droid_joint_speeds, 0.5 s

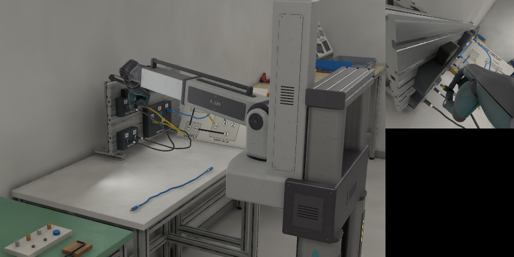R joints 14 96 205 -33 -77 75, 762 -272 222, 13 2 -99, 10 -100 0, 0, tips 18 38 104, 20 57 104, 7 33 70, -8 29 64, -17 31 57. Torso joints 697. Base. Camera -550 1724 809, 44 -86 -27, -89 -46 0

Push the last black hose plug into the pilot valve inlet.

[0.01, 0.00, 0.003, 0.00, 0.00, -0.01, 1.00, 0.000, 0.000, 0.000, 0.000, 0.000, 0.000, 0.000, 0.000, 0.000, 0.000, 0.000, 0.000, 0.000, 0.000, 0.000, 0.000, 0.000, 0.000, 0.000]
